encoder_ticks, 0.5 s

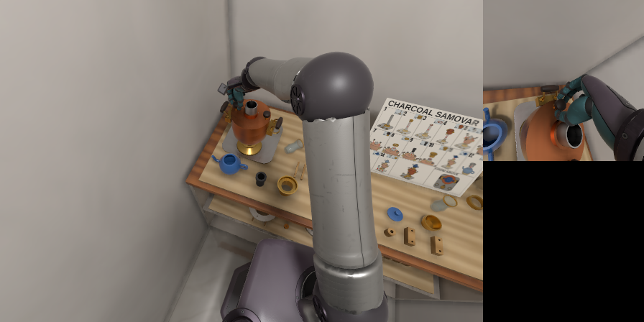R joints -36 45 -2 77 26 24 -35, 570 410 256, 0 0 -100, 65 76 0, 22, tips 15 27 125, 24 64 126, 7 63 126, -10 40 66, -21 39 59. Torso joints 749. Base. Camera 6 179 859, 48 18 -86, 35 -94 0
1635,2561,2024,2926,2338,2317,1655,22,15,27,125,24,64,126,7,63,126,-10,40,66,-21,39,59,749,0,0,2048

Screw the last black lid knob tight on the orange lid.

1381,2593,1708,2942,2348,2315,2022,4,18,53,117,22,54,123,5,53,121,-10,40,60,-20,40,54,748,0,0,2048
